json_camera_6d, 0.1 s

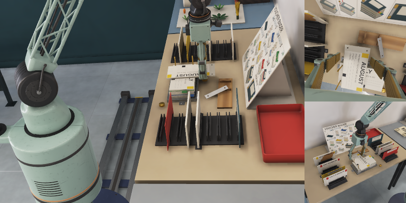R 223 -154 1721, 14 76 64, -10 65 -75, 126. Camera 942, -13 -82 -56
{"arm": {"position": [0.223, -0.154, 1.721], "rotation": [0.986, -0.040, -0.163, -0.098, 0.655, -0.750], "gripper": 0.126}}

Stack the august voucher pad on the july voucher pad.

{"arm": {"position": [0.231, -0.150, 1.721], "rotation": [0.986, -0.046, -0.163, -0.107, 0.579, -0.808], "gripper": 0.126}}
